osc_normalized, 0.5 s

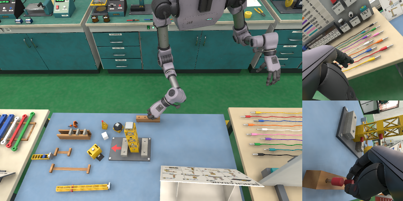R 368 -384 795, -44 -42 -79, 69 -72 -1, 7, tips 15 36 124, 21 59 125, 5 57 126, -11 40 63, -27 37 57. L 396 329 968, 0 0 -100, -100 0 0, 96, tips 15 12 123, 26 -105 124, 5 -106 125, -16 -106 122, -40 -102 103. Base. Camera 1028 -508 1802, -61 12 -79, 24 97 -4

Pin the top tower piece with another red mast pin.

[0.009, -0.026, 0.345, -0.035, -0.182, -0.019, 1.00, -0.001, 0.001, 0.002, 0.000, -0.008, -0.002, 0.000, -0.006, -0.004, -0.001, 0.004, -0.027, -0.001, 0.003, -0.024, 0.000, 0.000, 0.000, 0.000, 0.000, 0.000, -1.00, 0.000, 0.000, 0.000, 0.000, 0.000, 0.000, 0.000, 0.000, 0.000, 0.000, 0.000, 0.000, 0.000, 0.000, 0.000, 0.000, 0.000, 0.000]
